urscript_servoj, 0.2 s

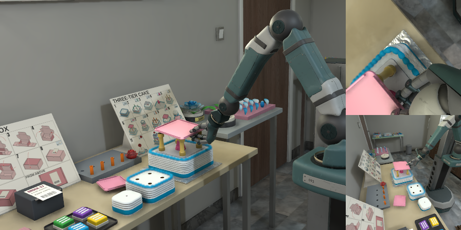R joints 91 24 123 -11 168, 46 -582 923, 11 -98 -17, -16 15 -98, 0, tips 16 38 124, 25 53 125, 6 52 125. Torso joints 570. Base. Camera 1219 471 1413, -69 -68 -25, -69 72 -5
servoj([1.5820, 0.4201, 2.1543, -0.1959, 2.9368])
rq_move(255)
set_thumb([0.016, 0.038, 0.124])
set_index([0.025, 0.053, 0.125])
set_middle([0.006, 0.052, 0.125])
set_torso([0.570])
set_base([0.000, 0.000, 0.0000])

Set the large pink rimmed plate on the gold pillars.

servoj([1.5837, 0.4190, 2.1491, -0.1889, 2.9344])
set_thumb([0.017, 0.052, 0.119])
set_index([0.022, 0.045, 0.122])
set_middle([0.005, 0.046, 0.122])
set_base([0.000, 0.000, 0.0001])
